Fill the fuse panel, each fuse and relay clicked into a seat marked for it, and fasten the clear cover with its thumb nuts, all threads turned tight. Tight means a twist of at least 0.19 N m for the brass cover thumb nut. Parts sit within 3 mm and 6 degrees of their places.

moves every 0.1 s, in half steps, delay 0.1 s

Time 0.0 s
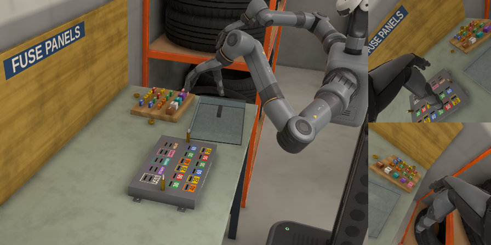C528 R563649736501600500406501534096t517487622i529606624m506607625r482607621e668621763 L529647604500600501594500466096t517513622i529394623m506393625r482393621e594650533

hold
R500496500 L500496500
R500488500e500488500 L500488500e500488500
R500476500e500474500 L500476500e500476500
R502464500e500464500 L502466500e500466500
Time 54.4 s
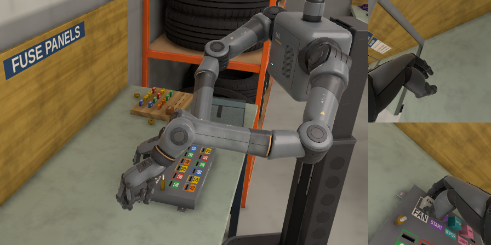C528 R483700548500600500403500525023t517527623i525567624m506566624r486543556e537622623 L481674477500600500594500535030t517476624i526430625m506430624r487460567e593635495

hold
hold
hold
R500516502
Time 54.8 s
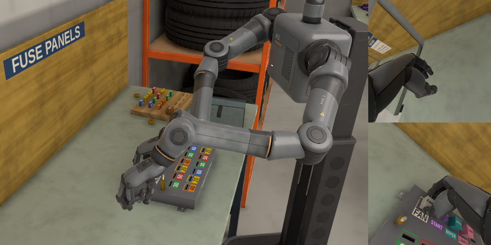C528 R483700548500600501403500525023t517527623i525567624m506567624r486543556e537623623 L481674477500600500594500535030t517476624i526430625m506430624r487460567e592636494

R500522502
R500528500
R500534500
R502538502t505540482m500480491
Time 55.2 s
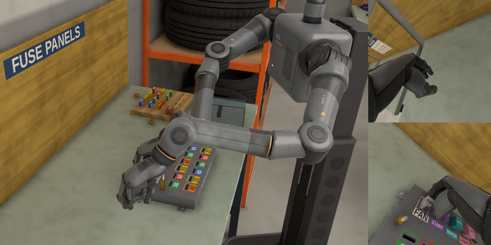C528 R483701548499600500403499525023t517526623i525566624m506566624r486543556e538623623 L481673477500600500594500535030t517476624i526430625m506430624r487460567e592636494

R502542502
R500544502
R502540502
R502526502
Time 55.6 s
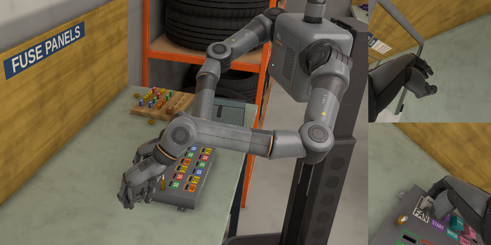C528 R483702548499600500403499525023t516526622i525566624m506566623r486543556e539624622 L481673477500600500594500535030t517476624i526430625m506430624r487460567e592636494

R502514502
R502512502
R502512502
hold
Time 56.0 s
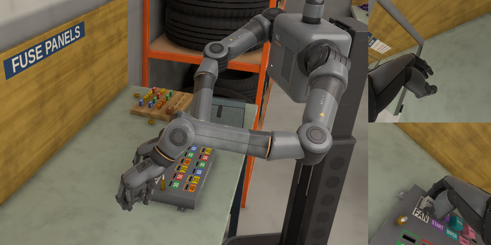C528 R483701548500600501403500525023t516526623i525566624m506566623r486543556e537623623 L480674477500600500594500535030t517476624i526430625m506430624r487460567e592636494

hold
Rt504532488i499485495m500485494
R502510502t501511498i500495499m500495499
R502508502t500499500i500501500m500501500
R502508500t500499500i500501500m500501500
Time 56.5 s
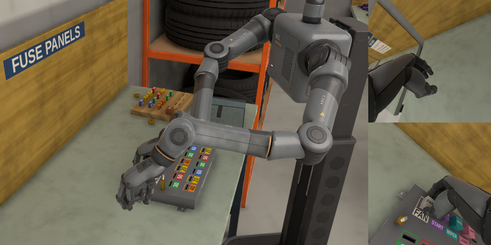C528 R483701548500600501403500525024t516525623i525566624m506566624r486543556e537623623 L480674477500600500594500535030t517476624i526430625m506430624r487460567e593636494

R502506500t500499500i500502500m500502500
R502498500t500499500i500502500m500502500
R502482502t500494500i501506500m500505500r500499502
R500460502t500492500i501509500m500509500r500499505
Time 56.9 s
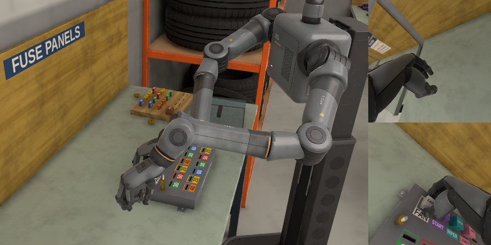C528 R483702548500600501403500525029t516523623i526569624m506569624r486543556e537624623 L480674477500600500594500535030t517476624i526430625m506430624r487460567e592636494

R500432510t501494500m500507500r500497506e469458530
R502416524i500503501m500503501r500498506e459450547
R505430554t500500501r500499505e454454575
R510454582500502498500i500499500r500500504e455466595
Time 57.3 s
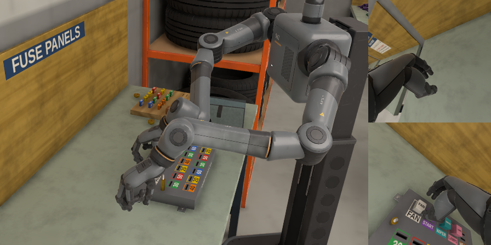C528 R483688551500600500403500525044t517517623i526577624m506577624r487540562e531616630 L480674476500600500594500535030t517476624i526430625m506430624r487460567e592635494

R513480599e463476606
R514498605t500501500
R514506607500502500500
R514508605
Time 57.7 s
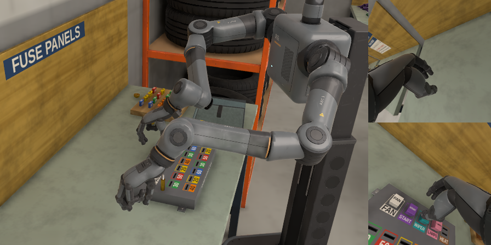C528 R485683570500600500403500526043t516517624i526576624m506576625r487540566e522610652 L480674477500600500594500535030t517476624i526430625m506430624r487460567e592636494

R514508607e503490599
R512508607502502498500m500501500e508480592
R512508606
R514508605
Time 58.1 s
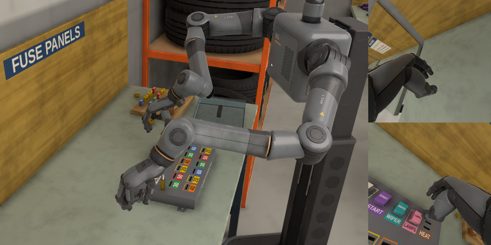C528 R488684594500600499404500527042t517517624i526576624m506576625r487540566e522608674 L480674477500600500594500535030t517476624i526430625m506430624r487460567e592635495

R513506603502502500500
R513506603e535484585
R514506605500502500500e540476582
R513506603e548478581
